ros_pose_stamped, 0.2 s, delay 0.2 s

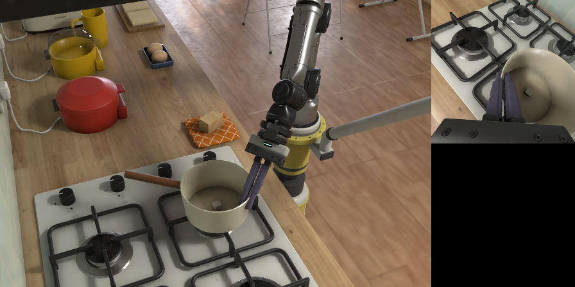R 335 357 111, 57 42 -71, 67 -74 9, 3. Camera 644 949 849, -28 -70 -66, -93 37 1
pose: {position: {x: 0.3352, y: 0.3569, z: 0.1110}, orientation: {x: -0.855, y: -0.349, z: -0.372, w: 0.097}}
gripper: {position: 0.0027}

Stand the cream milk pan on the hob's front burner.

pose: {position: {x: 0.3349, y: 0.3567, z: 0.1102}, orientation: {x: -0.855, y: -0.349, z: -0.372, w: 0.095}}
gripper: {position: 0.0337}
